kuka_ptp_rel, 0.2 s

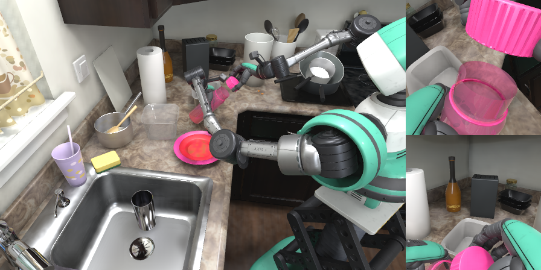R joints 121 18 -111 105 -130 67 -40, 556 69 1143, 42 45 -78, 86 -47 19, 51, tips 16 14 124, 21 79 125, 4 81 125, -13 73 121, -27 76 109. L joints 66 23 -37 63 70 -84 -22, 609 131 1019, -19 -8 -98, -66 75 7, 44, tips 14 -15 124, 21 -71 125, 4 -77 125, -13 -81 122, -28 -78 109. Torso joints 308. Camera -173 760 1669, 63 -47 -62, -59 -81 1

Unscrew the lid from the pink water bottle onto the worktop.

R: PTP_REL {A1 2.07, A2 0.84, A3 0.32, A4 -0.37, A5 5.44, A6 -0.87, A7 -9.04}
R: GRIP(36.2)
L: PTP_REL {A1 -3.86, A2 3.81, A3 3.49, A4 6.08, A5 1.91, A6 1.07, A7 3.86}
L: GRIP(28.7)
